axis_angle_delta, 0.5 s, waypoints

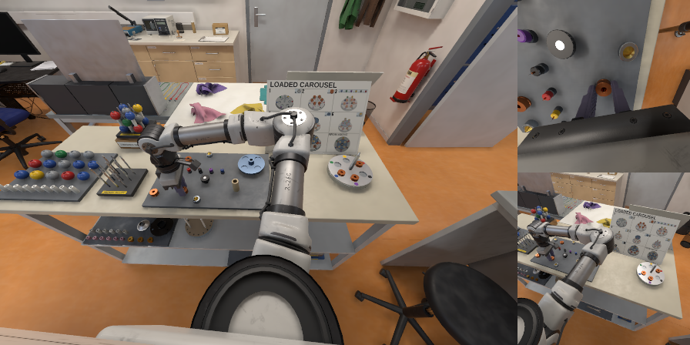R 593 312 32, 0 0 -100, -97 -24 0, 27. Base. Camera 248 6 544, 66 5 -75, 8 -100 0

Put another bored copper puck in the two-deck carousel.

position: 0.1 -1.1 3.6; rotation: -0.03 0.05 -1.00 0.5; gripper: 0.0
base: 0.0 0.0 0.0
